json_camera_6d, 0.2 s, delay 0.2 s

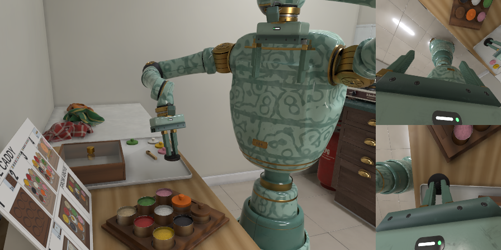R -54 90 991, 15 99 -1, -86 13 -49, 14. L 217 -122 714, -2 96 28, -70 -22 68, 110. Base. Camera 1296, 2 -96 -27
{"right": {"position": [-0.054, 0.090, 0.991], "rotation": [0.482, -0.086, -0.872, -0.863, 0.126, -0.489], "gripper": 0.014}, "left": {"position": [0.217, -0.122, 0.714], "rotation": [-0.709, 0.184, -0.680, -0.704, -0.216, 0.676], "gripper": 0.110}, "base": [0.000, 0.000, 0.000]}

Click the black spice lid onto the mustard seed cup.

{"right": {"position": [-0.039, 0.118, 0.893], "rotation": [0.311, -0.073, -0.948, -0.946, 0.069, -0.316], "gripper": 0.000}, "left": {"position": [0.217, -0.122, 0.714], "rotation": [-0.709, 0.184, -0.680, -0.704, -0.216, 0.676], "gripper": 0.110}, "base": [0.000, 0.000, 0.000]}
